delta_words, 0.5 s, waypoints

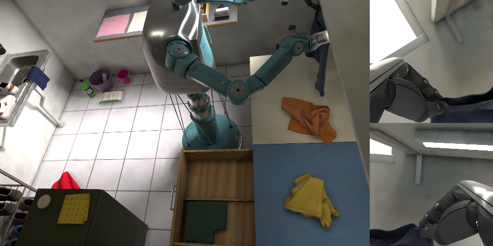R 419 914 1006, 46 66 59, 88 -41 -23, 0, tips 13 39 124, 22 47 125, 3 48 125. L 437 923 1230, 49 83 -28, -86 51 3, 0, tips 16 -38 125, 22 -49 125, 5 -48 126. Base. Camera 2121, -19 79 58, 97 24 0

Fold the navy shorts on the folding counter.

R right 14 down 10 near 3 tipaway 1 tipright 1t508540476i495473483m502486492 L right 18 up 1 away 1 tipaway 3 cw 1 open 1t502474489i496517492m500509495 B500500500
